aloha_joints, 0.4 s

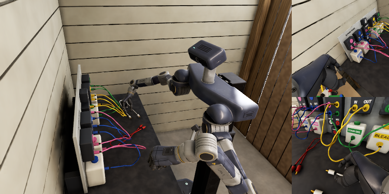R joints 85 75 -110 37 147 -79 -62, 374 -536 51, -12 56 -82, 98 21 0, 13, tips 16 27 124, 16 66 126, 6 43 74, -10 40 66, -21 39 60. L joints 82 76 -39 100 103 -95 -5, 406 341 387, 12 -25 -96, -88 43 -22, 12, tips 15 -28 124, 16 -66 125, 6 -44 75, -10 -40 66, -21 -39 59. Torso joints 606. Base. Camera 598 864 1014, -22 -83 -51, -97 24 2
[1.425, 1.332, -0.673, 1.743, 1.796, -1.660, -0.089, 0.13, 0.015, -0.028, 0.124, 0.016, -0.066, 0.125, 0.006, -0.044, 0.075, -0.010, -0.040, 0.066, -0.021, -0.039, 0.059, 1.486, 1.312, -1.917, 0.652, 2.561, -1.380, -1.090, 0.13, 0.016, 0.027, 0.124, 0.016, 0.066, 0.126, 0.006, 0.043, 0.074, -0.010, 0.040, 0.066, -0.021, 0.039, 0.060, 0.606, 0.000, 0.000, 0.000]

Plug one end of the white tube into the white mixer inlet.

[1.424, 1.335, -0.672, 1.740, 1.797, -1.661, -0.088, 0.13, 0.015, -0.028, 0.124, 0.015, -0.066, 0.125, 0.006, -0.044, 0.075, -0.010, -0.040, 0.066, -0.021, -0.039, 0.059, 1.487, 1.304, -1.926, 0.662, 2.562, -1.365, -1.099, 0.12, 0.015, 0.027, 0.124, 0.016, 0.064, 0.126, 0.006, 0.044, 0.074, -0.010, 0.040, 0.066, -0.021, 0.039, 0.060, 0.605, 0.000, 0.000, 0.000]
